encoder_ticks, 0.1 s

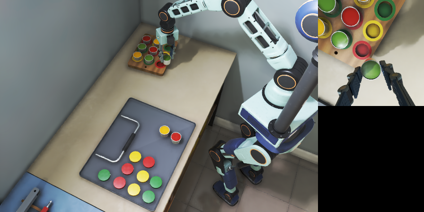R joints -19 47 -1 81 1 53 31, 584 181 890, -1 0 -100, -24 -97 0, 46. Torso joints 358. Base. Camera -281 912 2072, 45 -35 -82, -62 -79 0
1833,2579,2035,2966,2060,2651,2402,46,358,0,0,2048

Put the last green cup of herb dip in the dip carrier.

1883,2627,2033,2874,2059,2692,2354,44,358,0,0,2048
